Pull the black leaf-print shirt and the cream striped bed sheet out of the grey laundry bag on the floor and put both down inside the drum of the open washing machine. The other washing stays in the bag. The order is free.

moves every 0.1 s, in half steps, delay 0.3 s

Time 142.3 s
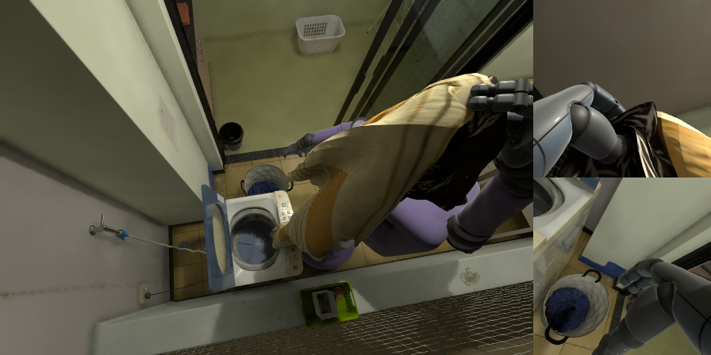C567 R550860436516599498402516510083t517488604i526592607m507592607e627770432 L571564308405491531495599514002t514473605i526455609m507455609e636660284

R502492499 L506490500e501496502
R502478499e496476507 L506478500e504480505
R502462499e495458512 L506460500e509462510
R502452501e497450511 L508450498e515450515
R504450499e498450509 L508448500e519446517
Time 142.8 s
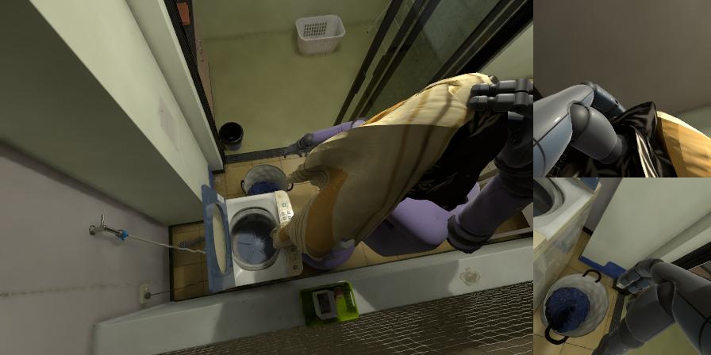C567 R551860436516599498402516510083t517488604i526592607m507592607e627770432 L571564308405491530495599514002t514473605i526455609m507455609e636659284

R504458499e496454507 L506454500e507456509
R502472499e491462505 L506468498e480478489
R502488499e493480504 Le475500484
hold
hold
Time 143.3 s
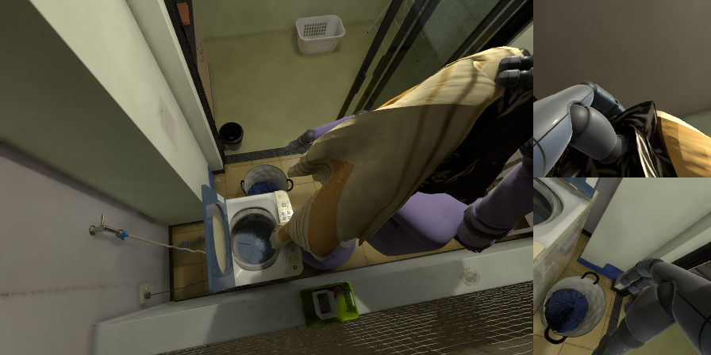C567 R551848436516599499402516510083t517488604i526592607m507592607e626756435 L572552308405491531495599514002t514473605i526455609m507455609e637647285

hold
hold
hold
hold
R502496499
